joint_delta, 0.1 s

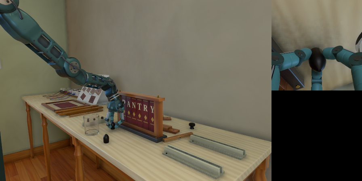R joints -61 42 34 -29 -66 -105, 350 435 28, -19 1 -98, -98 7 19, 22, tips 0 -18 151, 17 10 151, -17 10 151. Torso joints 826. Base. Camera 600 -591 364, -11 99 -13, 99 11 -2

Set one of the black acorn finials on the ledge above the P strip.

R499466624510419461485t500511494i486492492m515492492 B500500500
